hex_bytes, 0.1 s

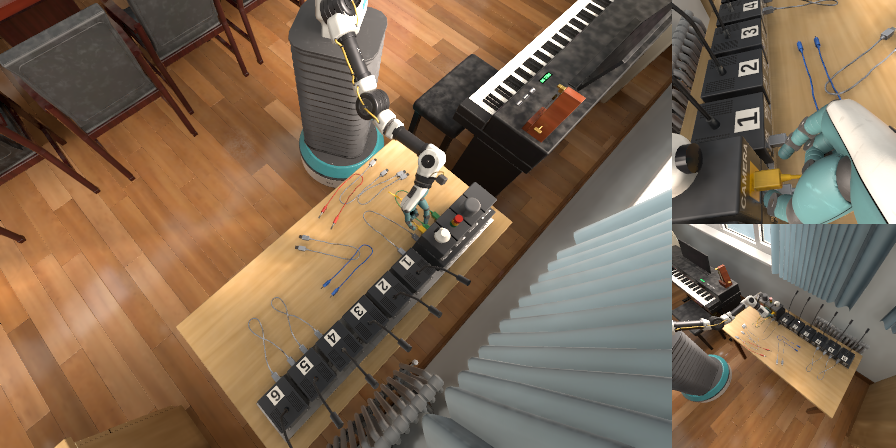R 292 1055 390, 39 71 -59, -91 18 -39, 19, tips 12 24 124, 15 72 125, 6 45 64, -10 43 58, -22 40 54. Base. Camera 1199, 0 94 35, 100 0 0

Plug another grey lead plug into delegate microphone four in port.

80681C715800800800CC880080080080080080080080380C8017E881A8057F4812800800800
